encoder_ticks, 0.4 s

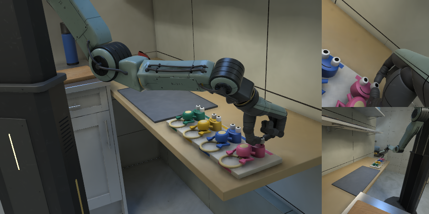R joints 103 27 65 33 -70 -60, 55 -638 58, 2 -5 -100, 67 -74 5, 3, tips 23 39 128, 24 70 130, 8 54 75, -14 51 68. Torso joints 771. Base. Camera -778 -619 493, 89 29 -36, 28 -96 -8
3219,2360,2793,2427,1250,1364,3,23,39,128,24,70,130,8,54,75,-14,51,68,771,0,0,2048

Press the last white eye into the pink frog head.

3219,2363,2772,2430,1266,1353,0,24,47,125,26,62,127,8,54,75,-14,51,67,771,0,0,2048
